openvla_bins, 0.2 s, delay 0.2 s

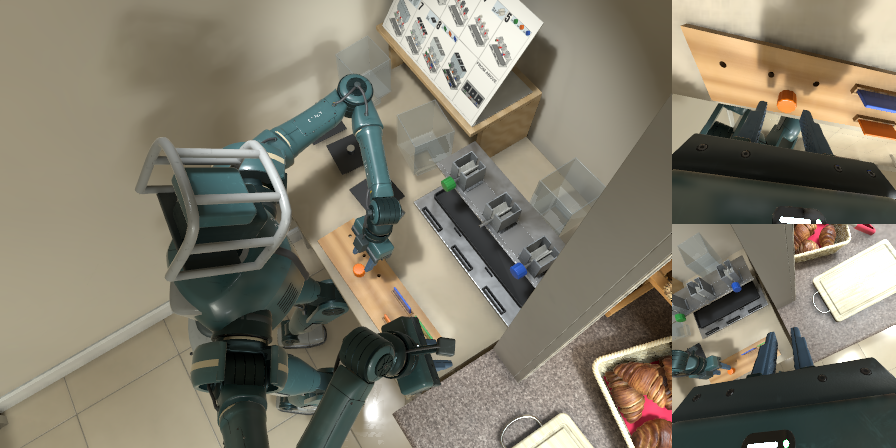R 177 223 928, 64 19 74, 26 86 -44, 20. L 70 89 1415, -20 56 80, 50 76 -41, 47. Base. Camera 1392, -11 -42 -90

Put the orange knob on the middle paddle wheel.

128 128 128 128 128 128 47 128 131 132 128 128 128 109 128 128 128
